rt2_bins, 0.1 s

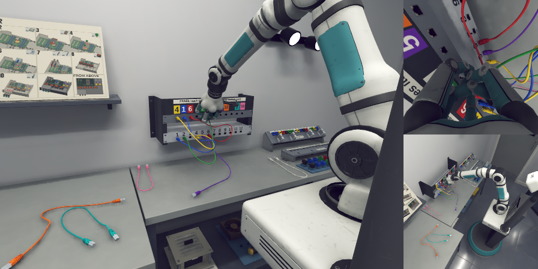R 724 18 1112, 59 -11 -80, -7 98 -19, 10, tips 0 -2 138, -14 4 115, 6 15 140, -12 17 142, 21 7 90. Base. Camera -144 447 1308, 87 -40 -27, -41 -91 2

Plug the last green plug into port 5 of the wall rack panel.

0 128 128 128 128 127 125 255 128 128 128 128 128 128 128 128 128 128 128 128 128 128 128 128 128 128
